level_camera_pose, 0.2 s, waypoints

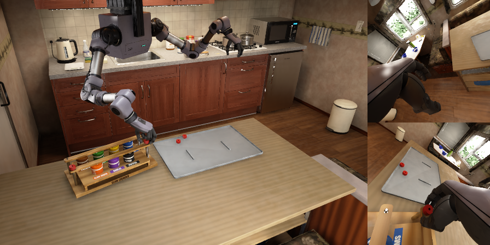R -183 708 1112, -1 100 -1, 100 1 9, 31, tips 15 24 124, 23 70 125, 5 70 125, -11 40 66, -27 38 59. L 345 459 1831, 0 100 0, -82 0 57, 66, tips 15 -6 125, 24 -88 125, 5 -87 126, -11 -40 66, -27 -38 59. Base. Camera 1673, 0 48 88, 100 -1 0
R454677528499600499600501509031t500500500i500500500m500500500r500500500l500500500 L586615708500600500418500557066t500500500i500500500m500500500r500500500l500500500 B500500500

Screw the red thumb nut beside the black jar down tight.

R455677528501600499584500554031i500499500l500500499 Li500499500m500500499r500500499
